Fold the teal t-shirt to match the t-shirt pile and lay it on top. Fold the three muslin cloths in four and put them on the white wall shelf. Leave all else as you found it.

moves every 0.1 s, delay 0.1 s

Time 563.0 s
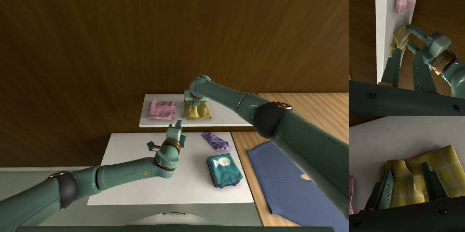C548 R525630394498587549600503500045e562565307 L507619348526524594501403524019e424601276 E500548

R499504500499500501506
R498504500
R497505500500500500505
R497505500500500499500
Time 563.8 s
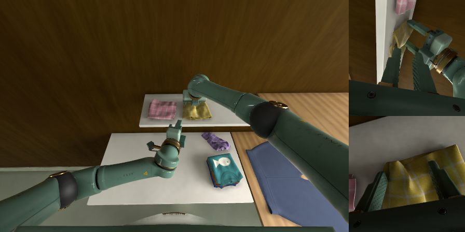C548 R523630394498587548600502500067e559565307 L507619348526524594501403524019e424601276 E500548

R497504499
hold
R498505500499500501497
R498505500499500501496
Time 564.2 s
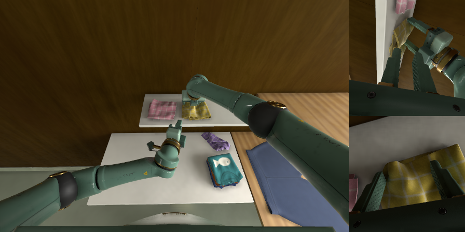C548 R523630394499587549600501500067e558565307 L507619348526524594501403524019e424601276 E500548

hold
R499505499499500501503
hold
hold
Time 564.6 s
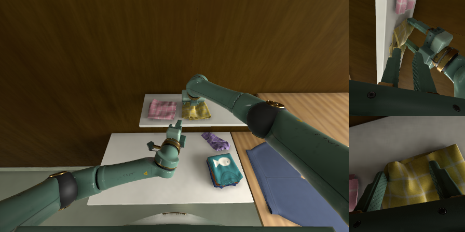C548 R522630394499587548600501500067e558565307 L507619348526524594501403524019e424601276 E500548

hold
hold
R500502499
R500500499
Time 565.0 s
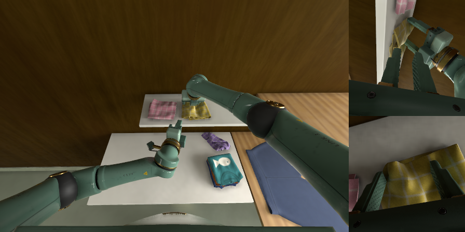C548 R523630394499588548600501500067e558565307 L507619348526524594501403524019e424601276 E500548

R500495498
R500490496500500501497
R500485495
R501483494500500500500
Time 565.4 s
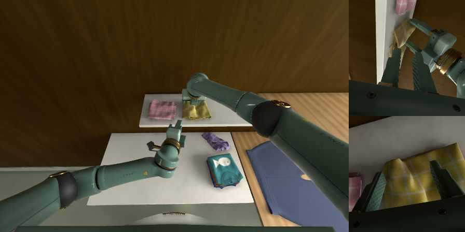C548 R522627393498588548600502500067e563564307 L507619348526524594501403524019e424601275 E500548

R504481491
R506481488
R510479485
R513477482499500500497
